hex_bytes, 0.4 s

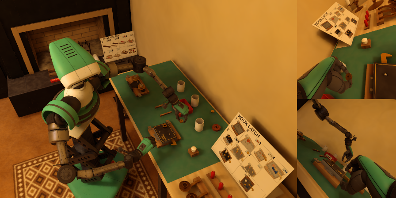R -16 1312 1029, 48 68 55, 45 -73 52, 20, tips 15 22 124, 15 71 125, 6 43 74, -10 40 66, -21 40 59. L 181 1296 1200, 0 100 0, -90 0 44, 10, tips 15 -29 124, 15 -63 125, 7 -45 63, -10 -42 56, -22 -42 51. Base. Camera 1389, -2 68 74, 100 3 0

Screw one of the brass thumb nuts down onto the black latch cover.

800800800800800800CB7800800800800800800800800800800800800800800800BC791B8517F67F19C4FFF800800800800800800800800800800800800800800800800800800
